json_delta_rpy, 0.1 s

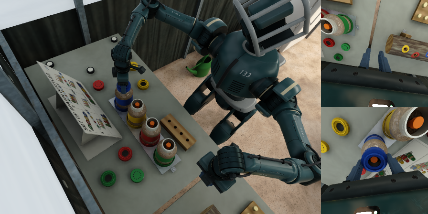R 499 -278 173, 0 0 -100, 51 86 0, 65. L 509 276 282, 0 0 -100, 0 100 0, 23. Base. Camera 798 262 996, -39 -36 -85, -80 59 12

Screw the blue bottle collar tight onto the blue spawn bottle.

{"right": {"rotation": {"roll": -0.1, "pitch": -0.1, "yaw": -12.5}, "grip": 0.45}}
